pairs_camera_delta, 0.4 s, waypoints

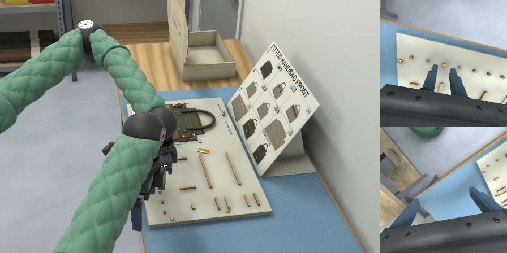R -104 182 1208, -4 81 58, 18 -56 81, 110. L -87 162 1555, -4 82 58, -20 -57 80, 27. Base. Camera 1101, 4 -81 -58

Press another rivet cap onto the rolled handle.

R: position x=+0 y=+0 z=+0 rotation rx=-0.1 ry=+0.0 rz=+0.0 | L: position x=-1 y=+11 z=+10 | base forward=+0 left=+0 turn_left=+0.0
